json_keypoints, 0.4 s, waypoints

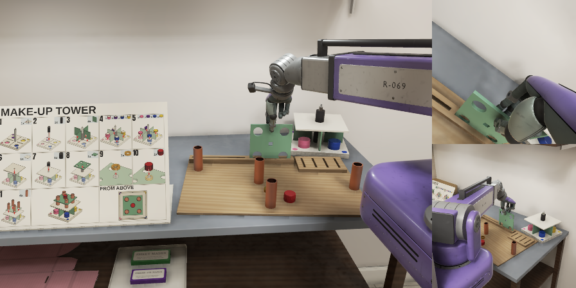R 673 201 131, 0 0 -100, 98 -18 0, 6, tips 15 37 122, 24 60 122, 6 57 123, -9 32 78, -18 32 70. Base. Camera -376 524 538, 91 -13 -39, -14 -99 -1
{"arm": {"points": [673.4, 200.7, 250.9, 660.5, 203.1, 130.9, 686.3, 198.3, 130.9], "thumb": [15.0, 37.2, 121.5], "index": [23.8, 59.8, 122.3], "middle": [6.3, 57.2, 122.7], "ring": [-8.6, 31.8, 77.9], "little": [-18.5, 32.0, 70.3]}, "base": [0.0, 0.0, 0.000]}

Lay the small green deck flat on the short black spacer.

{"arm": {"points": [673.5, 200.6, 278.5, 663.7, 202.5, 158.5, 683.4, 198.8, 158.5], "thumb": [18.3, 61.3, 111.1], "index": [21.6, 49.3, 119.4], "middle": [5.4, 42.9, 116.6], "ring": [-8.4, 30.0, 71.6], "little": [-15.7, 31.4, 63.7]}}
